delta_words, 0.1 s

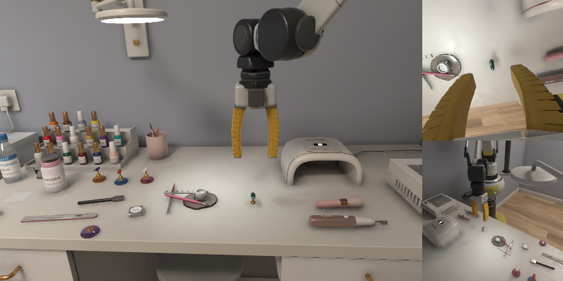R 91 252 622, 0 100 0, 99 0 -10, 60. Camera 379, -1 32 95, 100 5 0

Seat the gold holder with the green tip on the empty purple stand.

R down 17 close 1
